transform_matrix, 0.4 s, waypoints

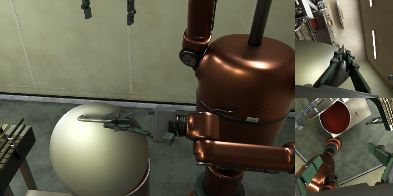R 384 -439 1769, 0 0 -100, 0 -100 0, 138. L 599 -330 1560, 30 -95 1, -47 -14 87, 11. Camera 1115 -2 2063, -76 -32 -57, -38 92 0
right matrix: 1.000 -0.001 0.000 0.384 -0.001 -1.000 0.000 -0.439 0.000 0.000 -1.000 1.769; gripper: 0.138
left matrix: 0.834 -0.465 0.298 0.599 0.265 -0.137 -0.955 -0.330 0.485 0.874 0.009 1.560; gripper: 0.011

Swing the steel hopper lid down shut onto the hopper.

right matrix: 1.000 0.000 0.000 0.384 0.000 -1.000 -0.001 -0.439 0.000 0.001 -1.000 1.769
left matrix: 0.615 -0.735 0.285 0.512 0.180 -0.222 -0.958 -0.356 0.767 0.641 -0.004 1.510; gripper: 0.000
